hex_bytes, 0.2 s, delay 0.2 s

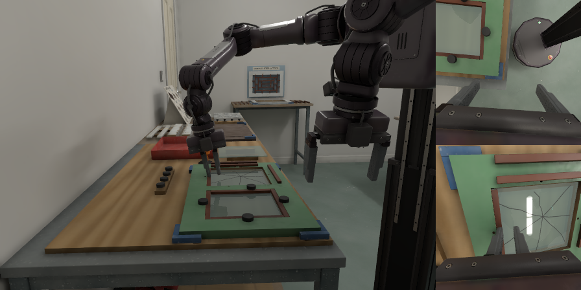R -19 283 850, 19 98 0, 98 -19 2, 20. L 230 187 529, 0 98 20, 100 0 2, 110. Camera 330, 0 23 97, 100 2 0

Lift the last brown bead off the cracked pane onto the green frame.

80084A80E800800800D207FF800800800800800001
